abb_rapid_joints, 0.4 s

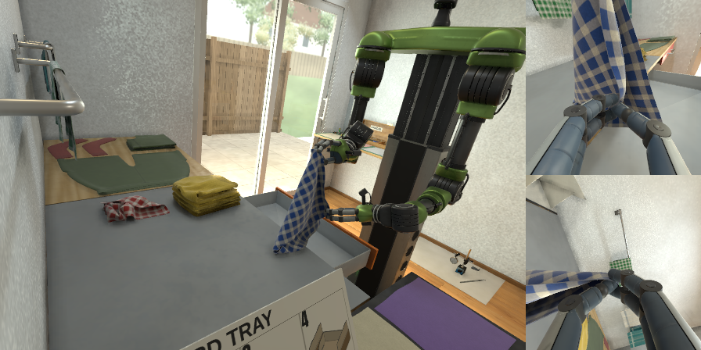R joints -39 -8 132 -27 -74 38, 537 -29 1150, 100 0 9, -9 -15 99, 0, tips 0 -2 144, 12 1 147, -12 -2 145. L joints 5 -7 99 70 -99 0, 493 42 940, 60 -75 -28, -80 -56 -21, 0, tips 0 6 145, 12 -2 147, -12 -1 147. Torso joints 678. Base. Camera 1227 550 1382, -59 -72 -36, -80 59 12
T_ROB_R: MoveAbsJ [-38.6,-8.5,131.7,-27.1,-73.6,37.5], vmax, fine, tool0;
T_ROB_R: g_MoveTo 0.0;
T_ROB_R: Set_thumb [0.0,-2.1,143.9];
T_ROB_R: Set_index [11.5,1.4,147.1];
T_ROB_R: Set_middle [-11.5,-1.8,144.8];
T_ROB_L: MoveAbsJ [4.9,-6.8,99.0,69.6,-98.5,0.2], vmax, fine, tool0;
T_ROB_L: g_MoveTo 0.0;
T_ROB_L: Set_thumb [0.0,5.6,145.0];
T_ROB_L: Set_index [11.5,-1.8,147.0];
T_ROB_L: Set_middle [-11.5,-0.6,146.5];
Set_torso [678.0];
Set_base [0.0,0.0,0.0];

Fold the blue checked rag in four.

T_ROB_R: MoveAbsJ [-36.8,-8.8,131.7,-26.9,-72.8,35.4], vmax, fine, tool0;
T_ROB_R: Set_thumb [0.0,26.7,123.8];
T_ROB_R: Set_index [11.5,-24.6,130.5];
T_ROB_R: Set_middle [-11.5,-22.8,131.6];
T_ROB_L: MoveAbsJ [8.7,-12.6,107.5,64.7,-91.2,-6.6], vmax, fine, tool0;
T_ROB_L: Set_thumb [0.0,-24.6,123.8];
T_ROB_L: Set_index [11.5,24.4,130.5];
T_ROB_L: Set_middle [-11.5,24.2,131.5];
Set_base [-0.1,0.0,0.0];
